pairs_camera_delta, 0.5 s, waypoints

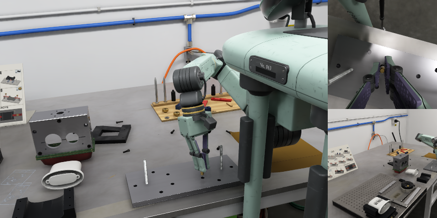R 112 158 848, 18 98 12, -87 22 -44, 9. Base. Camera 516, -6 -94 -35

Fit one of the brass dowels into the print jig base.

position x=+1 y=+10 z=+3 rotation rx=+0.1 ry=+0.0 rz=+0.2 grip=-8 | base forward=+0 left=+0 turn_left=+0.0
